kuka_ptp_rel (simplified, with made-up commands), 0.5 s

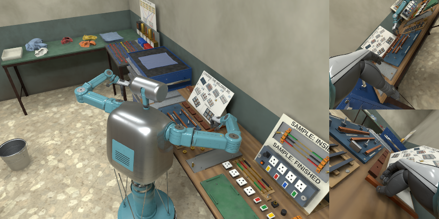R joints 90 64 -88 96 118 -40 -48, 557 -244 31, 11 20 -97, 47 85 22, 22, tips 15 28 124, 21 66 126, 4 65 125. L joints 85 109 -66 105 142 -68 -64, 386 439 180, 15 -21 -97, -56 79 -26, 96, tips 15 12 123, 21 -106 124, 4 -106 125. Torso joints 203. Base. Camera -764 -845 1198, 64 51 -57, 61 -79 -4

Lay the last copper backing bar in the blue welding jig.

R: PTP_REL {A1 -1.32, A2 -0.40, A3 0.09, A4 -0.64, A5 0.18, A6 0.77, A7 -1.12}
R: GRIP(13.6)
R: SET_thumb({thumb_x 0.1, thumb_y 4.0, thumb_z 1.0})
R: SET_index({index_x 0.5, index_y -5.4, index_z 0.1})
R: SET_middle({middle_x 0.0, middle_y -5.4, middle_z 0.0})
